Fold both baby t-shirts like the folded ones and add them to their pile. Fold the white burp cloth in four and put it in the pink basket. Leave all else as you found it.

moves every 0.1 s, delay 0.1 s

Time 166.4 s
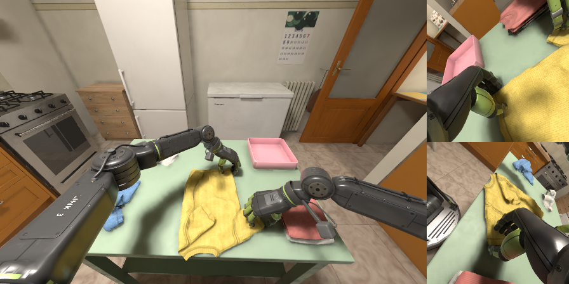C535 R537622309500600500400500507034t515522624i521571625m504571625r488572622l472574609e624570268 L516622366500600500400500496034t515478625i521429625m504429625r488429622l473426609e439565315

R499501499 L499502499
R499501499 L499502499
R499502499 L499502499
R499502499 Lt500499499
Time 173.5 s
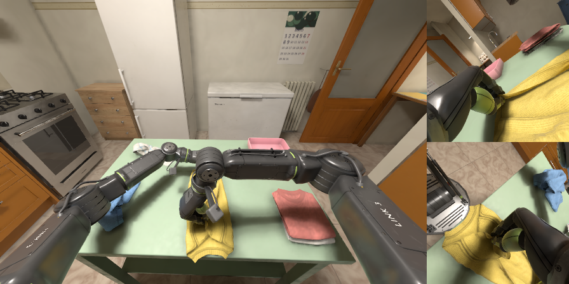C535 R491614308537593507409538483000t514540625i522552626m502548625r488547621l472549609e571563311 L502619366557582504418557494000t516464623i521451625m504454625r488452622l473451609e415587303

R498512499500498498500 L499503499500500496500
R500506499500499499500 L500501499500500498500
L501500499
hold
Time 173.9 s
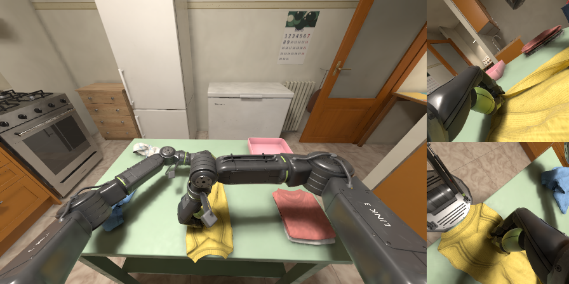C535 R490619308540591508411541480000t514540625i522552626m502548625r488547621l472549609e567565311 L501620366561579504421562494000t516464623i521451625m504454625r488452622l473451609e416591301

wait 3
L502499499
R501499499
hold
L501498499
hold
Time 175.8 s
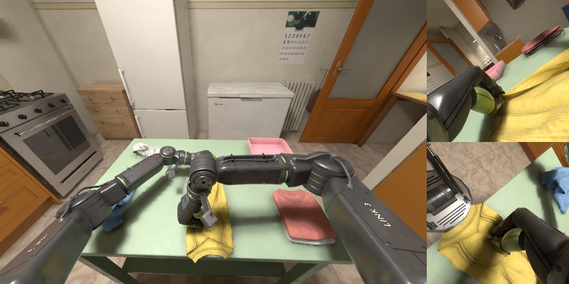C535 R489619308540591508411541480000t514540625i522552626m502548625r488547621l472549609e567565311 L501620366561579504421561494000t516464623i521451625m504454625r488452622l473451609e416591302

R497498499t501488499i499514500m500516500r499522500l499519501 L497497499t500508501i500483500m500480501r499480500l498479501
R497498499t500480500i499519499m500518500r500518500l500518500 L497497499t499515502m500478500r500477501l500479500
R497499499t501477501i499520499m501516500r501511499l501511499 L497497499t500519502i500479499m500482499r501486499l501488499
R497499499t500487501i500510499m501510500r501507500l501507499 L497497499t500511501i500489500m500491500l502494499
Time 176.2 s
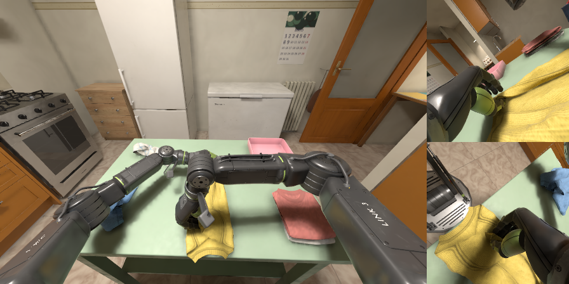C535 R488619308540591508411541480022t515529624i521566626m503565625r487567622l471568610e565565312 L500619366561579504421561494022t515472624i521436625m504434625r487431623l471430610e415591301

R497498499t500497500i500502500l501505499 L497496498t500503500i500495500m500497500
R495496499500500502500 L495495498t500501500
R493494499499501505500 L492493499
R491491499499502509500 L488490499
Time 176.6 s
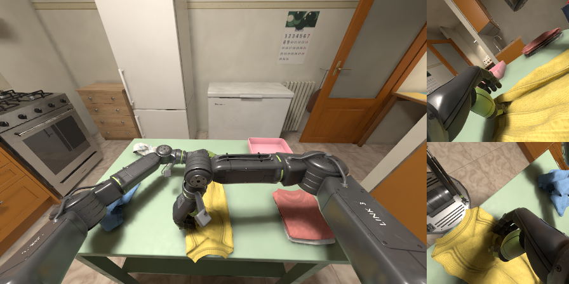C535 R486618308538592508410539480035t515522624i521572625m504572625r488571622l472574609e564565312 L497618366561579504421561494035t515478624i521428625m504428625r488429622l473427610e413590301

R491488499498503511500 L484487498
R495487499499504509500 L483486497500498503500e483487498
R500487499500505507500 L483486496499497506500
R503487498500505505500 L483485495499496508500
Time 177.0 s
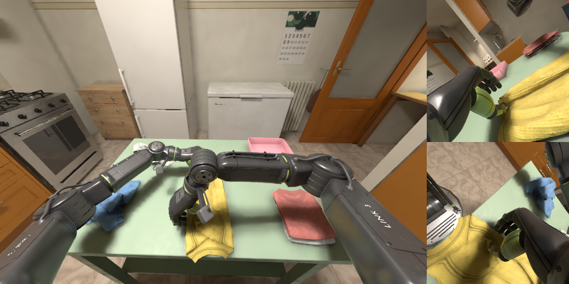C535 R482614308526597505405526485035t515522624i521571625m504572625r488572622l472574609e567566311 L490613365559581505420559492035t515478624i521428625m504428625r488429622l473426610e408587299

R504487498499505505500 L483485494499496508500
R506488498499505505500 L483486493499496508500
R508488498500505504500 L484486492499496508500
R510488498500505504500e518496496 L485486490499496508500
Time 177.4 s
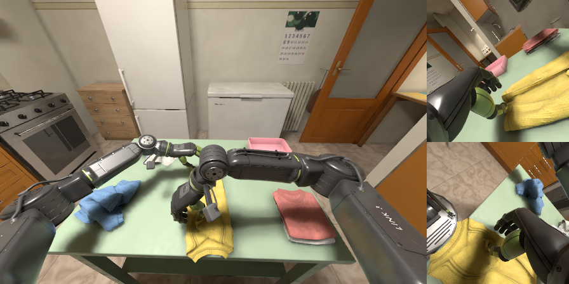C535 R484609307519598502402519492035t515522624i521571625m504572625r488572622l472574609e572566310 L482608363549587507414549486035t515478624i521428625m504428625r488429622l473426610e399579297

R513488498500505505500e519494495 L485487489499497507500
R517488497500505505500e522496493 L485487489499497507500
R519489497500504504500e523500492 L485488488499496507500
R521489498499504504500 L487487489499496507500
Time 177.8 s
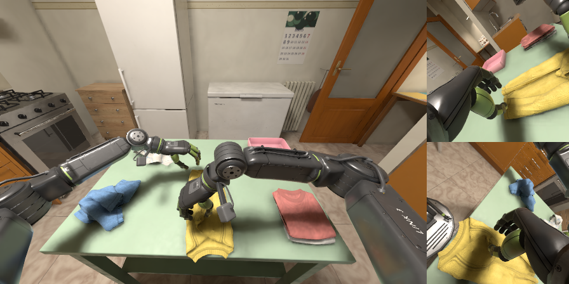C535 R489604306512599501401512499035t515522624i521571625m504572625r488572622l472574609e581564308 L475602359539592508410540481035t515478624i521428625m504428625r488429622l473426610e392572293

R522491497499504503500 L488490489499497506500
R518492498500503502500 L492492492499498505500
R513495498500502502500 L495495494
R507497499 L497497496500500502500
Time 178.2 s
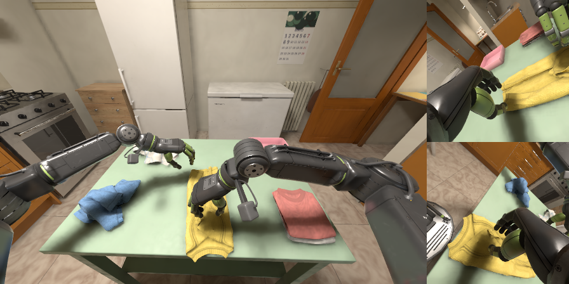C535 R496600306508600500400508504035t515522624i521571625m504572625r488572622l472574609e591564304 L470599355531595508408532476035t515478624i521428625m504428625r488429622l473426610e387566290

L499498498
L501499499500500500500
Le500497500
hold
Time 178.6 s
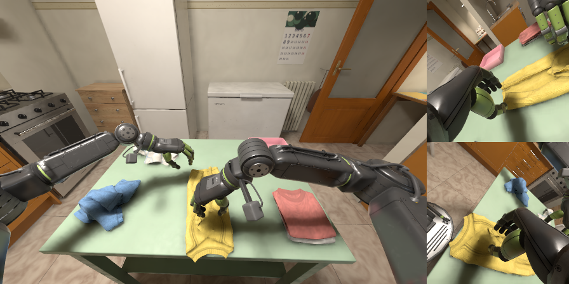C535 R498600306507600500400507505035t515522624i521571625m504572625r488572622l472574609e593564303 L470599354530595508408531476035t515478624i521428625m504428625r488429622l473426610e386566289

hold
hold
hold
B496500500
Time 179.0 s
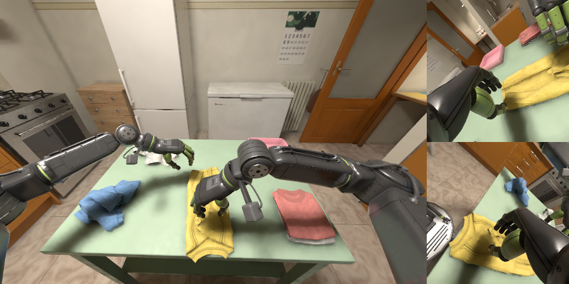C535 R498600306507600500400507504035t515522624i521571625m504572625r488572622l472574609e593564303 L470599354530595508408531476035t515478624i521428625m504428625r488429622l473426610e386565289

B483500500
B467500499
B456500499
B454500499
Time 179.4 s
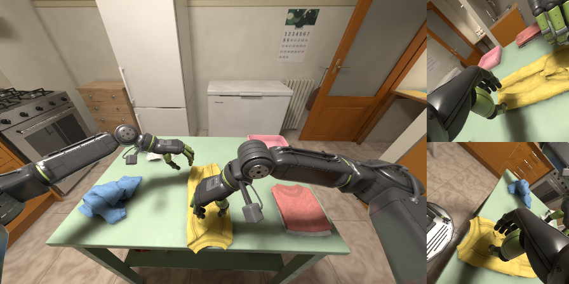C536 R498601304507600499400507504035t515522624i521571625m504572625r488572622l472574609e593564303 L470599353530595508408531476035t515478624i521428625m504428625r488429622l473426610e386565289

B462500500
B477500500
hold
hold
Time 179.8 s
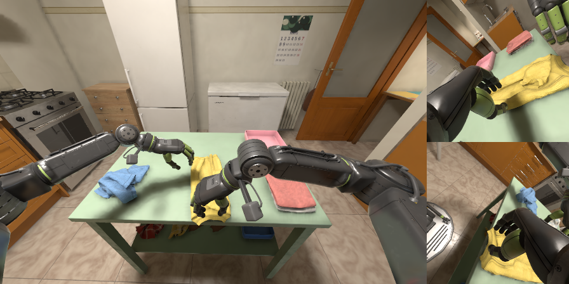C535 R498600307507600501400507505035t515522624i521571625m504572625r488572622l472574609e593564306 L470598356530595509408532476035t515478624i521428625m504428625r488429622l473426610e386566293

hold
hold
hold
hold
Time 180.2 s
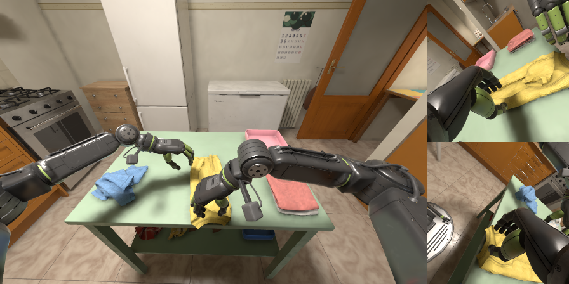C536 R498601306507600499400507504035t515522624i521571625m504572625r488572622l472574609e593564302 L470599354530595508408531476035t515478624i521428625m504428625r488429622l473426610e386565289

hold
hold
hold
hold
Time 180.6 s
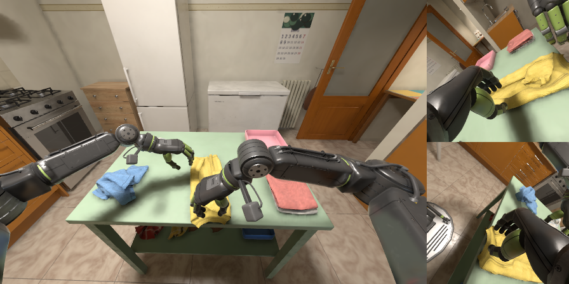C535 R498600306507600500400507504035t515522624i521571625m504572625r488572622l472574609e593564303 L470599355530595508408531476035t515478624i521428625m504428625r488429622l473426610e386565289

R506499500500503501500 L501498493500497502500
R513499502501507501500 L502498486499494503500
R519500504501512501500 L503499479498491504500
R522501506500515502500 L504500474497488505500
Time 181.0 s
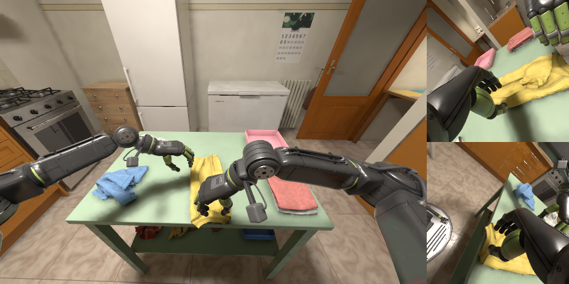C535 R501600307506600500401506512035t515522624i521571625m504572625r488572622l472574609e596564301 L470599351527596509409528470035t515478624i521428625m504428625r488429622l473426610e385564288

R521502507500517502500 L505501472496487506500
R519502507501517502500 L506502472496487506500
R516503507501516502500 L507503472497486506500
R513504507501516502500 L507504473497486506500e498489498
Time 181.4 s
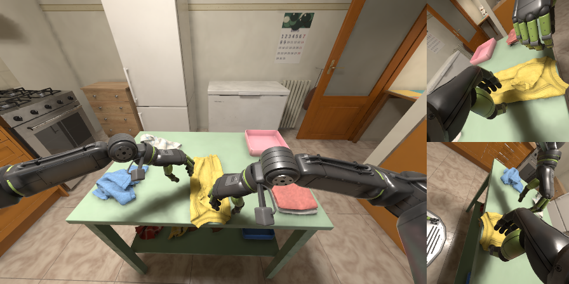C535 R509602311503600499407503536035t515522624i521571625m504572625r488572622l472574609e604565295 L471600339517598508414519452035t515478624i521428625m504428625r488429622l473426610e380559283

R510505507501517502500 L508505473496487506500
R507506506500517502500 L509506473496486506500
R504509506500516502500 L510510473496485506500
R501514506501516501500 L511514473497485505500
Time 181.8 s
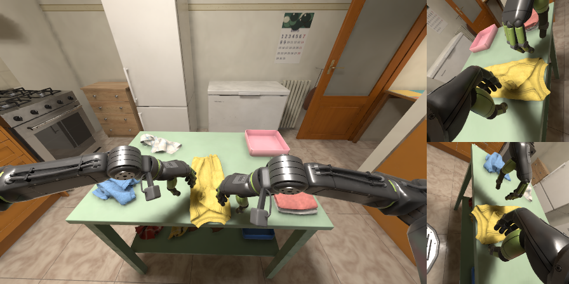C535 R513604314500600499418500558035t515522624i521571625m504572625r488572622l472574609e608567291 L474603328507600505425509435035t515478624i521428625m504428625r488429622l473426610e381556284

R498520506500515500500 L515521474497486503500
R497524505500513500500e490513504 L517527476497486502500
R497523504500511500500 L515525482497489502500
R497516502501508500500 L512517487498492502500
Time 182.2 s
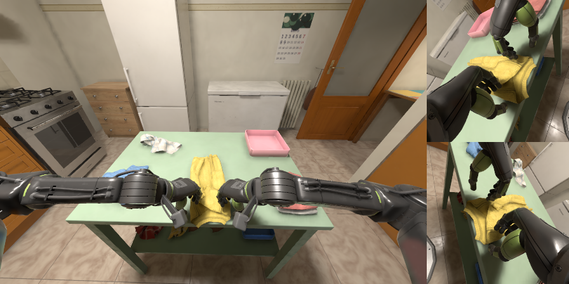C535 R512614317500600500432500574035t515522624i521571625m504572625r488572622l472574609e606572292 L480614317501600501439502421035t515478624i521428625m504428625r488429622l473426610e387561291

R498508501 L506508493
L502502496500499500500
R500499499500500500500 L500500498
hold
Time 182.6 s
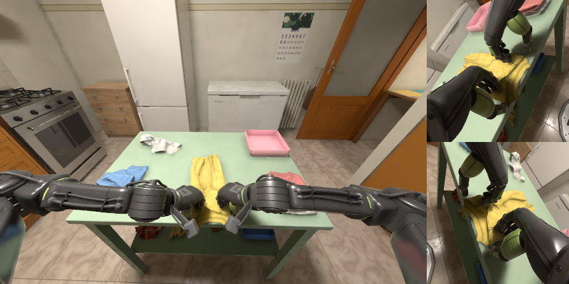C535 R511617317500600500436500577035t515522624i521571625m504572625r488572622l472574609e604576292 L483617315500600500444500417035t515478624i521428625m504428625r488429622l473426610e392564296

R500499499
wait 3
R499499499 L499500499
hold
L500499499
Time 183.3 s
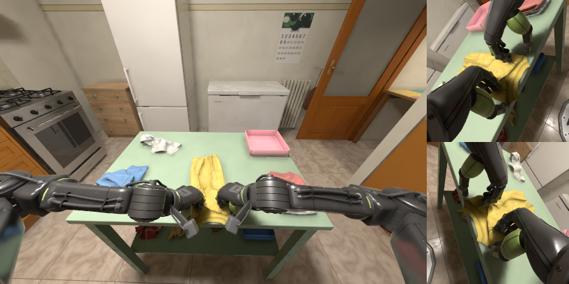C535 R511617317500600500436500577035t515522624i521571625m504572625r488572622l472574609e604576292 L482617315500600500444500417035t515478624i521428625m504428625r488429622l473426610e392565295

hold
R500502499 L501501500500499500500
R500506499500501500500 L501505501500498500500
R499509500500502500500 L502508501500498500500
R499509500500503500500 L502509501500498500500
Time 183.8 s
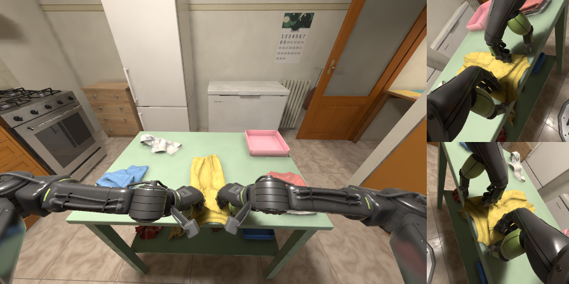C535 R511619317500600500437500577035t515522624i521571625m504572625r488572622l472574609e604577292 L483618315500600500445500417035t515478624i521428625m504428625r488429622l473426610e392566296

R499507500 L501508501500498500500
R500505500 L500505500
R500503499 L500502499
R500502499 L500502499
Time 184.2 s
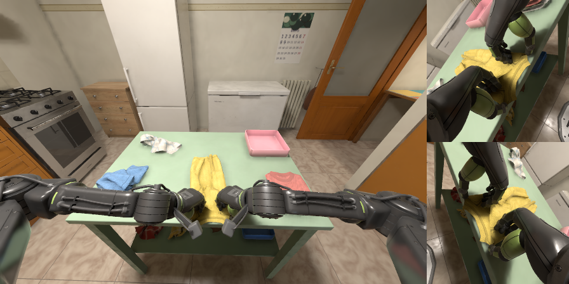C535 R510622317500600500439500579035t515522624i521571625m504572625r488572622l472574609e603579292 L483622316500600500447500415035t515478624i521428625m504428625r488429622l473426610e393568296

R500502499 L500502499
R500503499 L500502499
R501503499 L500502499
hold
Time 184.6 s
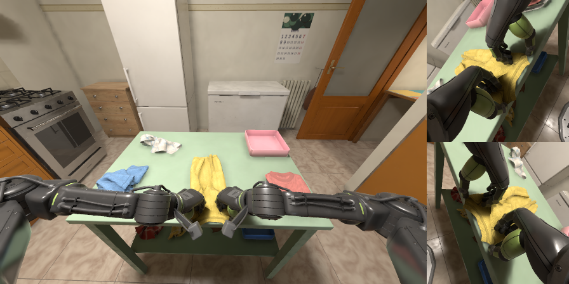C535 R510623318500600500439499579035t515522624i521571625m504571625r488572622l472574609e603580292 L483622316500600500447501415034t515478624i521429625m504429625r488429622l473426610e393569296

Rm500500501 Li500500501
R500503499499500499500 L500503499m499500501
hold
Rm500501501
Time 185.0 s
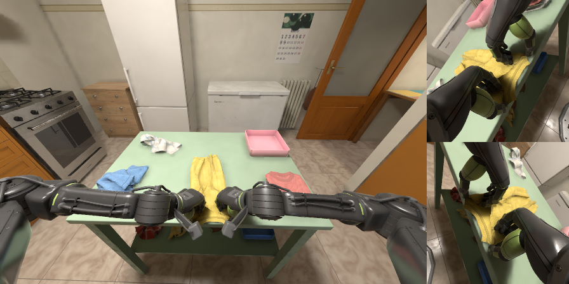C535 R510623318500600501439499579034t515522624i521571625m504571625r488572622l472574609e603580292 L483623317501600501447501415033t515478624i521430626m504430625r488429622l473426610e393569296

Li500498500m500499501
Lm500498501
hold
Rt500504500i500496500m500496500r500494500l500495500 Lt500495500i500504500m500504501r500505500l500504500
Lm500505500
Rt500504500i500496500m500495500r500494500l500495500 L499502499i500505500r500505500l500504500
Rt500504500i500496500m500496500r500494500l501495500 Lt500496500i500505500m500505500r500505500l500505500
Ri500496500m500496500r500494500l501495500 Lt500496500i500505500m500505500r500505500l500505500
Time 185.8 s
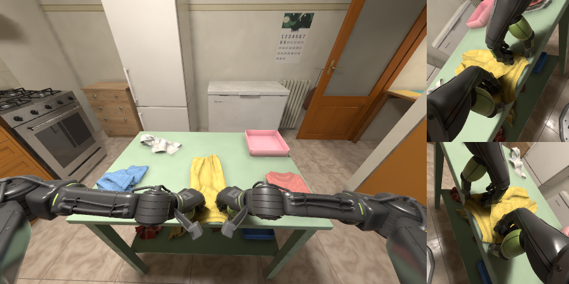C535 R510623318500600501439499579027t515525624i521568625m504567625r488566622l472569609e603580292 L483622317501600501447501415026t515474624i521433625m504433625r488433622l473430610e393569296

Rt500503500i500496500m500496500r500494500l500495500 Li500505500m500505500r500505500l500505500
Rt500504500i500495500m500496500r500494500l500495500 Lt500496500i500506500m500505500r500505500l500506500
Ri500495500m500496500r500494500l500495500 L499503498t500496500i500506500m500505500r500505500l500506500
Rt500504500i500495500m500496500r500494500l500495500 Lt499496500i500506500m500505500r500505500l500506500
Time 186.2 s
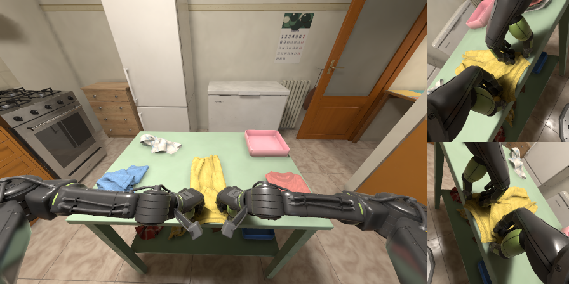C535 R510623318499600501439499579020t515529624i521565625m504563625r488559622l472563609e603580292 L483622317501600501447501415017t516470624i521437626m504438625r488439622l473436610e393569296

R502503498t500504500i500494500m500501501r500494499l500495500 Lt499496500i500507499m500505500r500505500l500506500
Rt500504500i500494499r500494499l500495500 L499503497t499495500i500508499m500505500r500505500l500506500
Rt499504500i500493499r500494500l500495500 L499502497t500495500i500507499m500505500r500505500l500506500
R502503498t499504500i500498499r500495500l500495500 Lt500495500i500506500m500505500r500505500l500506499
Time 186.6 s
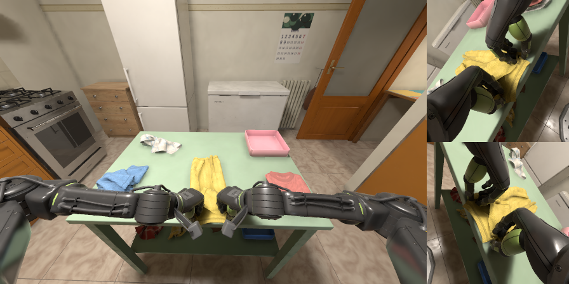C535 R510623318499600501439499579013t516533624i521560626m504561625r488552621l472557609e603580292 L483622317501600501447501415007t515466625i521444626m504443625r488445622l472444610e393569296

Rt500504500l500495500 L499503498t500494500i500507499m500506500r500505500l500505499
R501502498t500505500l500495500 Lt500493499i500508498m500506499r500505500
Rt500505500m500501500 Lt500492499m501501499
R501503498t500505500i500501500 Lt501486495i499508497m501505498
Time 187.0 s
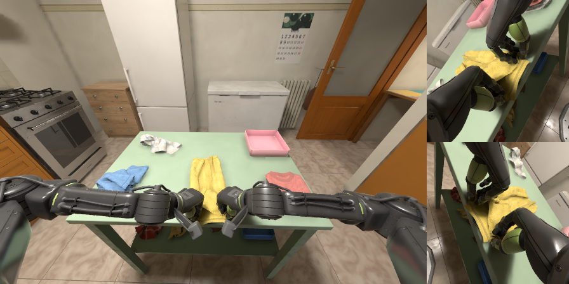C535 R510623318500600500439499579008t515538624i521559625m504562625r488547622l472551609e603580292 L483622317501600501447501415001t515464626i522448626m503447626r488451622l472451609e393569296

Rt500505500 L499502498t503470487i498516493m501509496
Rt500506500 Lt505458477i497524489m501513494
Lt506456475i498526487m501513493
Rt500508497i500497499m500498500r500510500l500506500
